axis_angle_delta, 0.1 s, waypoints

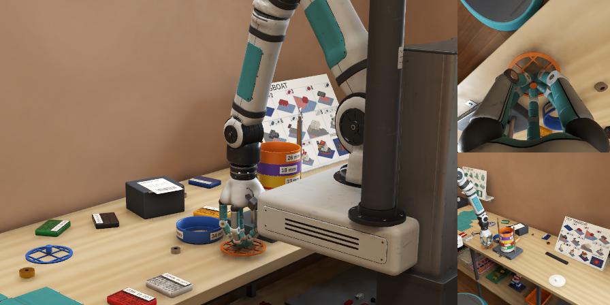R 416 -44 30, 0 0 -100, 100 -2 0, 9, tips 0 -12 145, 11 -4 146, 7 10 146, -8 10 146, -12 -4 146. Base. Camera -637 1180 646, 65 -72 -25, -74 -67 0

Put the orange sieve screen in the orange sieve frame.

position: -0.1 0.1 2.9; rotation: 0.65 -0.74 -0.18 0.1; gripper: 0.0; thumb: 0.0 0.9 -0.6; index: -1.5 0.6 -1.0; middle: -0.8 -1.1 -0.8; ring: 0.9 -1.3 -0.9; little: 1.4 0.5 -0.9
base: 0.0 0.0 0.0
